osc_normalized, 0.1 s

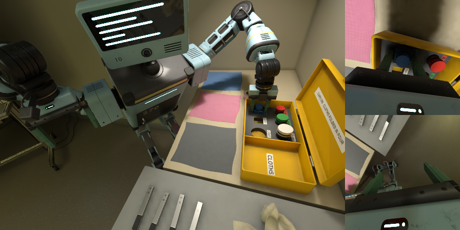R 359 -346 1111, 0 0 -100, 0 -100 0, 110. L 431 386 846, 0 0 -100, 76 65 0, 48. Base. Camera 808 -224 1397, -72 30 -63, 50 85 -16

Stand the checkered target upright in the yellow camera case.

[0.000, 0.000, 0.000, 0.000, 0.000, 0.000, -1.00, -0.001, 0.000, 0.012, -0.001, -0.003, 0.000, 0.03, 0.000, 0.000, 0.000]
